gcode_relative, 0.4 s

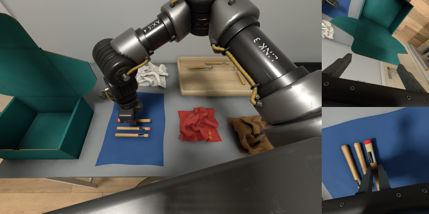R 410 26 34, 0 0 -100, 97 -26 0, 14. L 471 287 466, 40 13 -91, -3 99 13, 110. Base. Head -14 55. Camera 120 -17 513, 56 -14 -82, -24 -97 0

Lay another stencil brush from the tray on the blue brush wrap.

T1 G91 G1 X-0.2 Y0.3 Z-12.6 A0.0 B0.0 C0.0 S10.0
